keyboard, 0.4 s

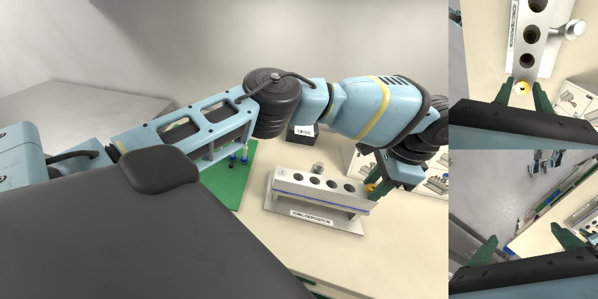R 424 103 -125, 0 100 0, -67 0 75, 110. L 381 390 275, -1 100 0, 35 1 94, 40. Base. Head 48 43. Camera 1408, 0 68 74, 100 0 0

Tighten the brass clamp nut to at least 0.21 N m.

L> r1 i1 q46
